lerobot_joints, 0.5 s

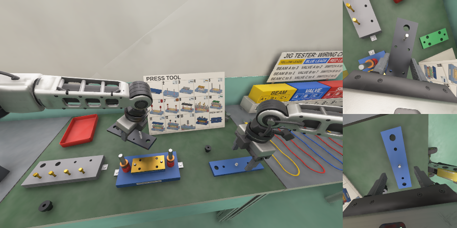R joints 93 74 -107 125 -97 78 -41, 342 -297 74, 0 0 -100, -100 -3 0, 74. L joints 98 22 -105 101 78 -95 -44, 460 121 127, 22 35 -91, 85 -53 0, 56. Torso joints 342. Base. Camera 126 -9 476, 78 -8 -62, -10 -99 0
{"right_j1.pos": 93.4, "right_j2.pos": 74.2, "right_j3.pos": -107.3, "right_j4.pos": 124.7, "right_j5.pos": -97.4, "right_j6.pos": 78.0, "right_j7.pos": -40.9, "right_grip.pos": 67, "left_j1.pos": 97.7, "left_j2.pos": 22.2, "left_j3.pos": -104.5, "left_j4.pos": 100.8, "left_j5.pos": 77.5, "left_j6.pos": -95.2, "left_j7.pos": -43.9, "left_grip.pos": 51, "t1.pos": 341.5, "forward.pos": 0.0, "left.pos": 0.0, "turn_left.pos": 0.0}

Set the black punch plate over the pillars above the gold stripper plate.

{"right_j1.pos": 93.4, "right_j2.pos": 74.3, "right_j3.pos": -107.2, "right_j4.pos": 124.8, "right_j5.pos": -97.3, "right_j6.pos": 78.1, "right_j7.pos": -40.8, "right_grip.pos": 67, "left_j1.pos": 104.5, "left_j2.pos": 8.0, "left_j3.pos": -105.6, "left_j4.pos": 99.7, "left_j5.pos": 101.4, "left_j6.pos": -99.7, "left_j7.pos": -2.3, "left_grip.pos": 41, "t1.pos": 341.1, "forward.pos": -0.2, "left.pos": 0.0, "turn_left.pos": 0.0}
